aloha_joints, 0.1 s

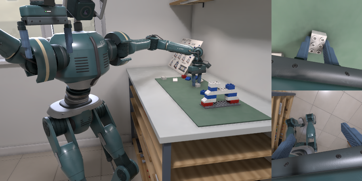R joints -7 129 42 111 -42 100 -137, 315 -273 1194, 0 0 -100, 0 -100 0, 110. L joints 85 100 -98 73 -85 78 -51, 268 689 863, 1 -1 -100, -39 -92 1, 30. Torso joints 357. Base. Camera 920 -541 1266, -67 68 -31, 72 69 -4
[1.489, 1.748, -1.715, 1.275, -1.476, 1.357, -0.882, 0.28, -0.119, 2.255, 0.725, 1.931, -0.727, 1.743, -2.399, 1.00, 0.357, 0.000, 0.000, 0.000]

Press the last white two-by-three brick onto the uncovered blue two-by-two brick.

[1.494, 1.742, -1.683, 1.287, -1.491, 1.391, -0.896, 0.00, -0.119, 2.255, 0.724, 1.931, -0.728, 1.743, -2.400, 1.00, 0.357, 0.000, 0.000, 0.000]
